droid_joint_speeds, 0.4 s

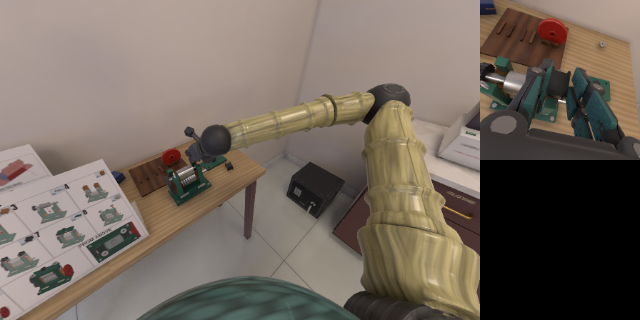R joints 109 38 79 132 53 64 79, 661 43 965, 67 36 -65, 47 -88 0, 29. Torso joints 502. Camera 133 -20 1360, 74 -17 -65, -23 -97 0

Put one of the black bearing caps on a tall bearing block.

[-0.02, -0.01, -0.01, 0.02, -0.04, 0.03, 0.05, 0.83, 0.000]
